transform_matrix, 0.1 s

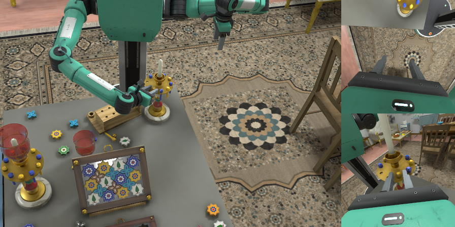R 536 126 1031, -76 57 -32, 60 80 0, 26. L 457 401 1260, 1 0 -100, -99 -14 -1, 65. Base. Camera 1793 104 2298, -66 6 -75, 1 100 7
right matrix: -0.260 0.597 -0.759 0.536 0.189 0.802 0.567 0.126 0.947 0.004 -0.321 1.031; gripper: 0.026
left matrix: 0.139 -0.990 0.009 0.457 -0.990 -0.139 -0.001 0.401 0.002 -0.008 -1.000 1.260; gripper: 0.065
base: 0.000 0.000 0.000

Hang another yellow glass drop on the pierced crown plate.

right matrix: -0.261 0.597 -0.759 0.537 0.190 0.802 0.566 0.126 0.947 0.004 -0.322 1.030; gripper: 0.031
left matrix: 0.139 -0.990 0.009 0.457 -0.990 -0.139 0.000 0.401 0.002 -0.008 -1.000 1.260
